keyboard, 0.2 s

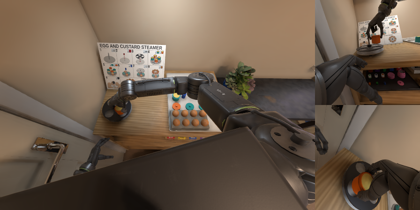R -219 534 285, 0 100 0, -98 0 20, 45, tips 12 9 104, 20 67 105, 5 67 105, -9 36 47, -18 35 43. L -264 622 84, 48 78 41, 33 27 -90, 81, tips 13 10 103, 18 -89 104, 3 -90 105, -11 -90 102, -24 -88 86. Base. Head -15 60. Camera 630, 0 87 50, 100 0 0

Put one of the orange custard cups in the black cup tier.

R> f11 s3 i1 x15
